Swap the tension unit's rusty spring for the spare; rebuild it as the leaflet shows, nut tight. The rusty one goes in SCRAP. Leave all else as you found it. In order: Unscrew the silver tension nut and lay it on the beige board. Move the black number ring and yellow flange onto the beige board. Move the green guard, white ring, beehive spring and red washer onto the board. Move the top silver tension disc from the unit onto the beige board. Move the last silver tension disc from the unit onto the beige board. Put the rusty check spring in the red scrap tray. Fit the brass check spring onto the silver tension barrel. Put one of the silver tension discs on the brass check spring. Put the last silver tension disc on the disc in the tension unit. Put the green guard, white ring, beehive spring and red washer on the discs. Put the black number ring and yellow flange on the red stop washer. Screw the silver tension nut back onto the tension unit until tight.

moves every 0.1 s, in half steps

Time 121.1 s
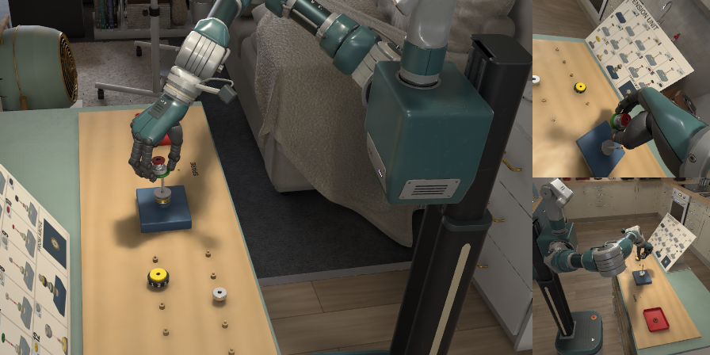C535 R461684515500600499426500432031t516523624i524568625m507570626r490541558l479540553e503623610

R502508562502500500500
R501516540
R501518522
R502512508
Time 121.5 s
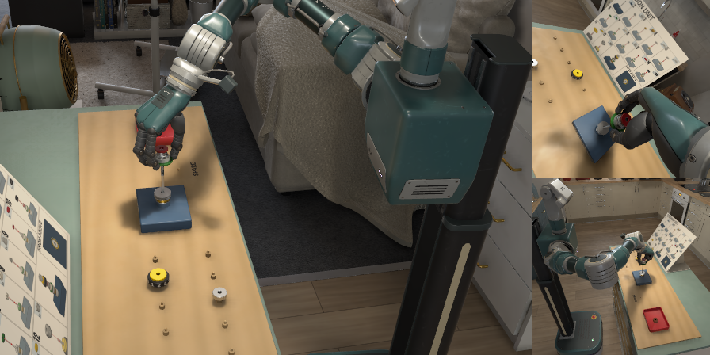C535 R461687525500600500426500432031t516523624i524568625m507570626r490542558l478541552e507627619

R502508500
hold
hold
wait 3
R502500496
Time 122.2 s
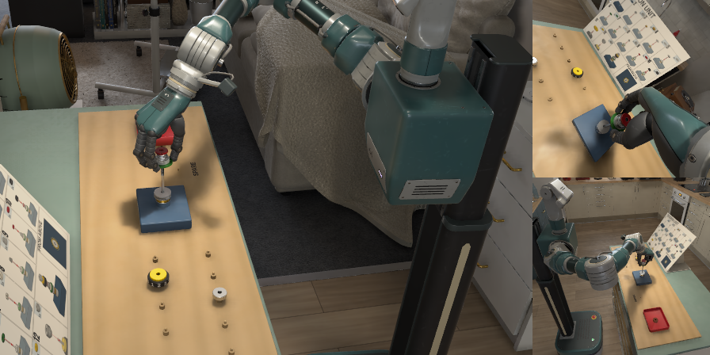C535 R461688526500600500426500432031t516523624i524568625m507570626r490542558l478541552e507627619

R502504496
R502508496
R502510496
R502510498
